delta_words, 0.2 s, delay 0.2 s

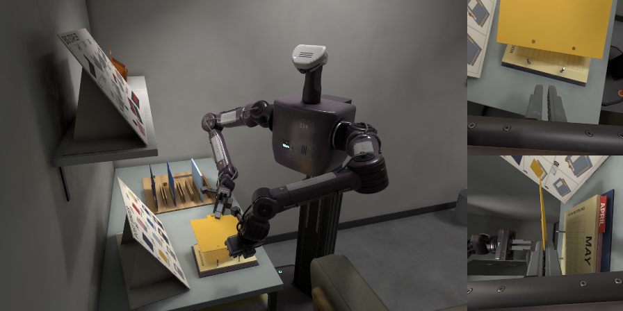R -65 719 1055, -13 16 -98, -23 95 19, 2. L 10 714 840, -23 85 47, 90 0 44, 7. Base. Camera 834, 0 40 92, 100 0 0

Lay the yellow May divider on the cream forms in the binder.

R right 14 down 33 near 25 tipnear 3 cw 8 tipright 9 close 2 L right 0 open 1 B500500500
